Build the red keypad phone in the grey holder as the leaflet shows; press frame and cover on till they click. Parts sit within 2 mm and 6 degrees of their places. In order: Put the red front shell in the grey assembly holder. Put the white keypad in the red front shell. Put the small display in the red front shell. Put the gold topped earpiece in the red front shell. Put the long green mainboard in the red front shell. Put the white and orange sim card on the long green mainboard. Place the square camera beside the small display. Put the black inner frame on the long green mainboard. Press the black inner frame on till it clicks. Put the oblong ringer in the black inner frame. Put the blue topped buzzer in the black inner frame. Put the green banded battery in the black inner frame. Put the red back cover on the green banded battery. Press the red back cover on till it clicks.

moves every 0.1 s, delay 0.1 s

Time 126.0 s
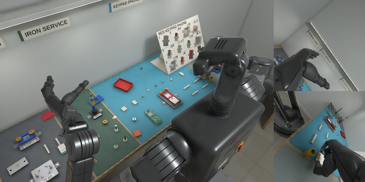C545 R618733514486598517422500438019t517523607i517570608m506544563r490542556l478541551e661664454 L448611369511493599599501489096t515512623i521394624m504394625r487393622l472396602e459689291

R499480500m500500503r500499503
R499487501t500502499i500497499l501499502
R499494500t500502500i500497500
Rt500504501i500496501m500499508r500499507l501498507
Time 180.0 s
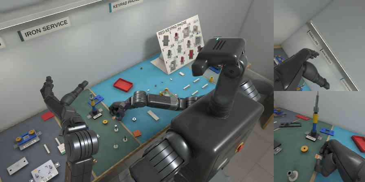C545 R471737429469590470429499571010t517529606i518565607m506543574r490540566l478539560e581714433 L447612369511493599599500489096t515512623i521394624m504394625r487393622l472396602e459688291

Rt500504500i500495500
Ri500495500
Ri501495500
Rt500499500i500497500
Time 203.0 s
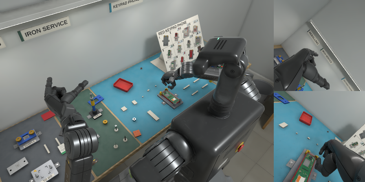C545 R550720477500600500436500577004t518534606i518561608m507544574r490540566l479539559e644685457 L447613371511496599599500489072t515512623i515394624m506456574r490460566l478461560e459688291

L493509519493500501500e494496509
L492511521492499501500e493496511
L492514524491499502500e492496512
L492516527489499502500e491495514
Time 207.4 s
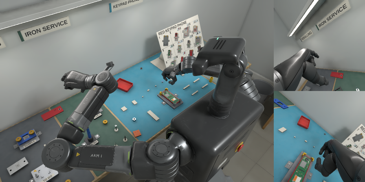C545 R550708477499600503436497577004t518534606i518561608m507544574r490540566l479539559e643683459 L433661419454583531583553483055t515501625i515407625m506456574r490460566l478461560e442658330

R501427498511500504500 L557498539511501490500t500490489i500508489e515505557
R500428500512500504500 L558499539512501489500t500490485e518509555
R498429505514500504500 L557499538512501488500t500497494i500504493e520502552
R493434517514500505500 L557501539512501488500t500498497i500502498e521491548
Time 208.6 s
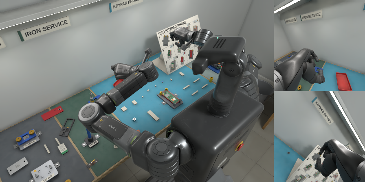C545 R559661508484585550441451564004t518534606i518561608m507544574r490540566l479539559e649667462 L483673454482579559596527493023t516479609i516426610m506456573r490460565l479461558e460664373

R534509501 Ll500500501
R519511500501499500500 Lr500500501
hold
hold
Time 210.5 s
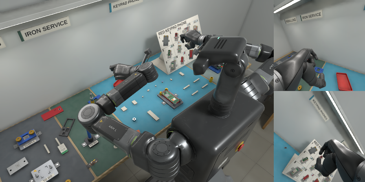C545 R571664509482583553441448562004t518534606i518561608m507544574r490540566l479539559e670645447 L482673454482579558596527493033t516486609i515420610m506456574r490460566l478461560e459664372

B505537499
B507548499
B508555500
B509562499
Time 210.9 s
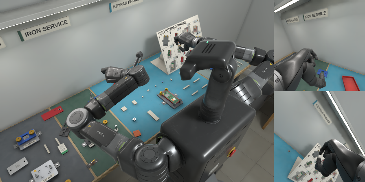C545 R560664501482583553441448562004t518534606i518561608m507544574r490540566l479539559e658646440 L470673446482579559596527493033t516486609i515420610m506456574r490460566l478461560e447664364

B510565499
B510567499
B510569499
B510569499
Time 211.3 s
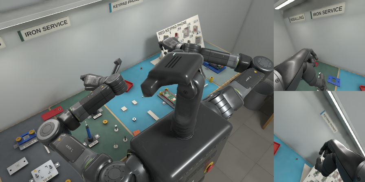C545 R536664487483583553441448562004t518534606i518561608m507544574r490540566l479539559e635645426 L447673433482579559596527492033t516486609i515420610m506456574r490460566l478461560e424664351

B510565499
B509559499
B508551499
B506543499
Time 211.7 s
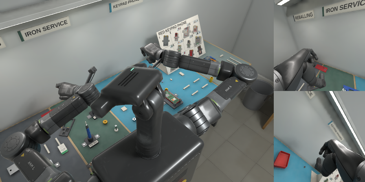C545 R512664473483583554441448562004t518534606i518561608m507544574r490540566l479539559e612645411 L423673419483579559596527492033t516486609i515420610m506456574r490460566l478461560e401664338

B505533499
B503522499
B502512500
hold
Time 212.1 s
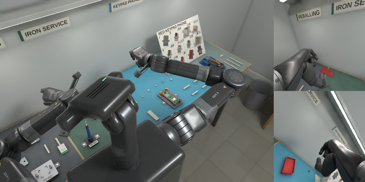C545 R500664466483583554442448562004t518534606i518561608m507544574r490540566l479539559e599645404 L410673411483579559596527492033t516486609i515420610m506456574r490460566l478461560e388664331

hold
hold
hold
hold
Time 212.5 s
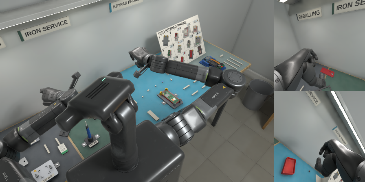C545 R500664466483583553442448562004t518534606i518561608m507544574r490540566l479539559e598645403 L411673412482579559596527492033t516486609i515420610m506456574r490460566l478461560e387664330

hold
hold
hold
hold
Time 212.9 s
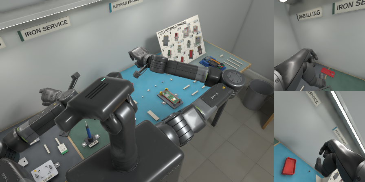C545 R500664465483583553442448562004t518534606i518561608m507544574r490540566l479539559e598645403 L410673411483579559596527492033t516486609i515420610m506456574r490460566l478461560e387664330

hold
L497509497499500499500
L495521495497500499500
L495536495491500497500
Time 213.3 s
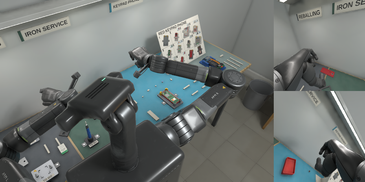C545 R500664466483583553442448562004t518534606i518561608m507544574r490540566l479539559e598645403 L410674411483579558596527492033t516486609i515420610m506456574r490460566l478461560e387665330

L496545497485499495500e504514499
L497552500480499493500e508513505
L498556502476499492500e512513509
L499559502474499491500e513508512
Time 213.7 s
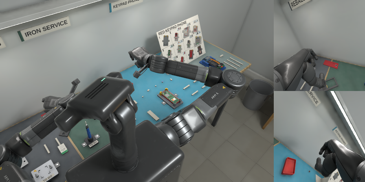C545 R500664465483583553442448562004t518534606i518561608m507544574r490540566l479539559e598645403 L408691410487589543597520489033t516486609i515420610m506456574r490460566l478461560e388670329

L498558502474499492500e514502515
L498555502478499493500e515504515
L499549502482499494500e516509513
L499539501489499496500
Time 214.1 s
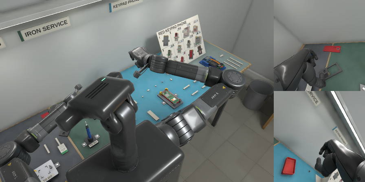C545 R500664466483583553442448562004t518534606i518561608m507544574r490540566l479539559e598645403 L408714410496599511599505486033t516486609i515420610m506456574r490460566l478461560e393673334

L499528499495499498500
L499514498499500500500
L500505498
hold
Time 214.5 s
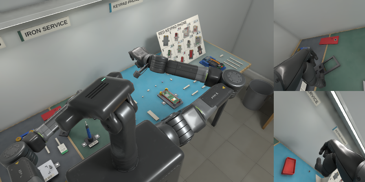C545 R500664466483583553442448562004t518534606i518561608m507544574r490540566l479539559e598645403 L408727410500600500599500487033t516486609i515420610m506456574r490460566l478461560e397677335

L500498500500500500500
hold
hold
hold
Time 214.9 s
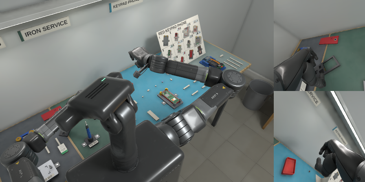C545 R500664466483583553442448562004t518534606i518561608m507544574r490540566l479539559e598645403 L408727410500600500599500486033t516486609i515420610m506456574r490460566l478461560e397677336

L500505500
L500511501
L500518502500499500500
L500519502
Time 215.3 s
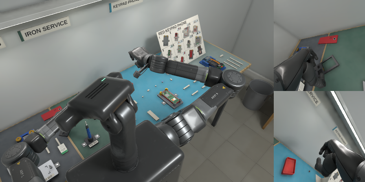C545 R500664466483583553442448562004t518534606i518561608m507544574r490540566l479539559e598645403 L408730411500600500599500486033t516486609i515420610m506456574r490460566l478461560e398678336

L500517501
L499512500501499500500
L499506499
hold
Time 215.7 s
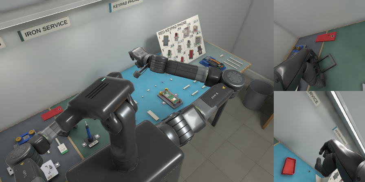C545 R500664466483583553442448562004t518534606i518561608m507544574r490540566l479539559e598645403 L408736411500600500599500488033t515486609i515420610m506456574r490460566l478461560e400681336

hold
L500501499t501495498i501505497
hold
L500502499t501495498i500500499
Lt501496499i500499501
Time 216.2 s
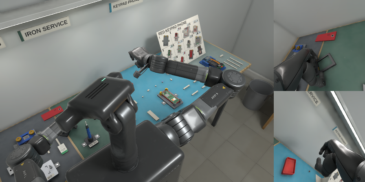C545 R500664466483583553442448562004t518534606i518561608m507544574r490540566l479539559e598645403 L408737411500600500599500488029t516483607i516421609m506456574r490460566l478461560e400682336

Lt500500499i500501500
Lt500498500i501505499m500500499r500499499l501500499
Lt500497500i501506499m500500497r500500497l501500498
Lt500496500i501506499l501500497
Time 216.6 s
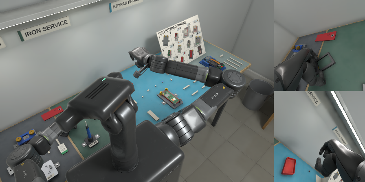C545 R500664466483583553442448562004t518534606i518561608m507544574r490540566l479539559e598645403 L408737411500600500599500488028t517481606i516421609m506456574r490460566l479461559e400682336

L501500499t500495499i501506498m500500497r500500497
L501499499m500500497r500500497l500500498
L501495499m500500497r500500497l500500498
L501489500i501507499m500500497r500500497l500500498
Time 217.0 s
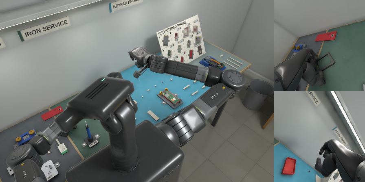C545 R500664466483583553442448562004t518534606i518561608m507544574r490540566l479539559e598645403 L408737411500600500599500488027t516480606i516421608m506456570r490460562l479460556e400682336

L500481500e496489502
L499475499t501494499i501508498m500500497r500499498l500499498
L499475498
L499478498m500500497r500499498l500499498
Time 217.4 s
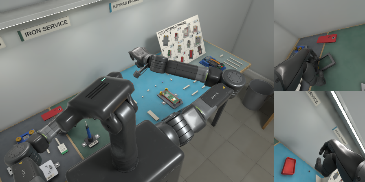C545 R500664466483583553442448562004t518534606i518561608m507544574r490540566l479539559e598645403 L408731411500600500599500488027t516481607i516422608m506456567r490460559l479460554e399679336

L499486498
hold
Lt500493498m500499498r499499499l500499499
hold
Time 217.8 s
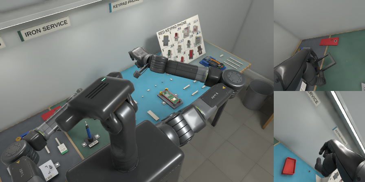C545 R500664466483583553442448562004t518534606i518561608m507544574r490540566l479539559e598645403 L408725411500600500599500488027t517481607i516422608m506456564r491459557l478459552e398676337

hold
L505489499500501500500r500498499
L511476499502504500500
L519460499506511500500e491483499
L524452498510517501500e482471495
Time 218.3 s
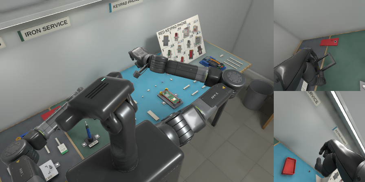C545 R500664466483583553442448562004t518534606i518561608m507544574r490540566l479539559e598645403 L410722411500600501599500486028t517481607i516422608m506455562r490457556l478458551e398675337

L528445497514524503500e478467491
L530444496516528505500e478471487
L530445496517531506500e481477485
L529447496517531508500e483479485
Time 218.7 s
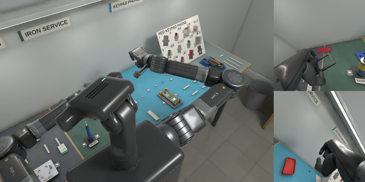C545 R500664466483583553442448562004t518534606i518561608m507544574r490540566l479539559e598645403 L420702411499598518591509459028t517481607i516422608m506455562r490457556l478458551e390664334

L529447496517531510500e485479486
L530447497517530512500e488484488
L530446497517529513500
L531445497517527514500
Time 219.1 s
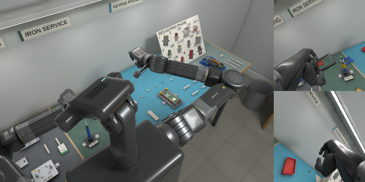C545 R500664466483583553442448562004t518534606i518561608m507544574r490540566l479539559e598645403 L432681411499591540564532430028t517481607i516422608m506455562r490457556l478458551e384656328

L530447497515523514500
L527451498512518512500e501475502
L522460499508511507500e503477505
L515471499504505503500
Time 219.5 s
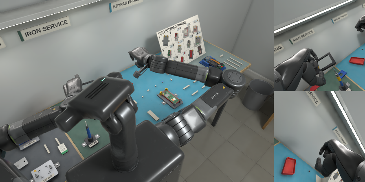C545 R500664466483583553442448562004t518534606i518561608m507544574r490540566l479539559e598645403 L444660411499581558532556423028t517481607i516422608m506455562r490457556l478458551e383648327

L508485499
hold
L499499499
hold
